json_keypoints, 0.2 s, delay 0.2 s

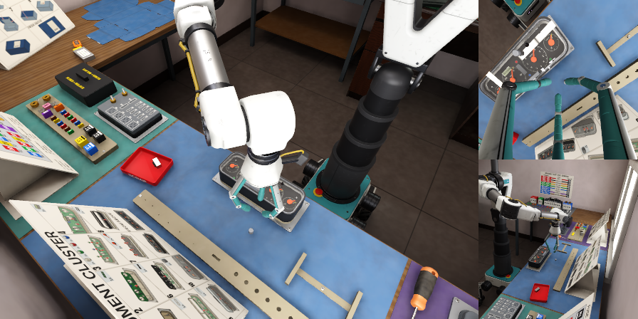R 532 -100 95, -1 0 -100, 94 34 -1, 34, tips 0 -24 199, 20 12 200, -20 12 200. Base. Camera 811 62 684, -49 -38 -79, -62 78 0
{"arm": {"points": [532.6, -100.2, 214.6, 506.1, -109.6, 94.8, 557.3, -91.3, 94.4], "thumb": [0.0, -23.6, 199.3], "index": [20.4, 11.9, 199.6], "middle": [-20.5, 11.7, 199.8]}, "base": [0.0, 0.0, 0.000]}

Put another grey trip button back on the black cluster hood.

{"arm": {"points": [562.2, -93.7, 150.4, 539.0, -107.6, 30.4, 585.8, -79.8, 30.4], "thumb": [0.0, -23.7, 199.2], "index": [20.3, 11.7, 199.5], "middle": [-20.3, 11.7, 199.8]}, "base": [0.1, 0.0, 0.000]}
